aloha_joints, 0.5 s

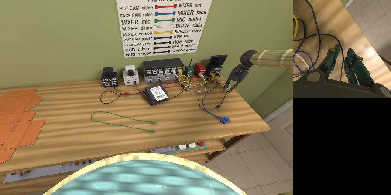R joints 125 54 29 87 -65 -62 62, 774 -551 49, 0 0 -100, -72 -69 0, 24. Torso joints 688. Base. Head 3 48. Camera 130 2 634, 67 3 -75, 5 -100 0
[2.185, 0.946, 0.505, 1.511, -1.142, -1.082, 1.076, 0.22, 0.688, 0.000, 0.000, 0.000, 0.051, 0.841]

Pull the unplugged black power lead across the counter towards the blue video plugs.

[2.300, 0.882, 0.509, 1.585, -1.166, -1.134, 1.242, 0.22, 0.688, 0.000, 0.000, 0.000, 0.051, 0.841]
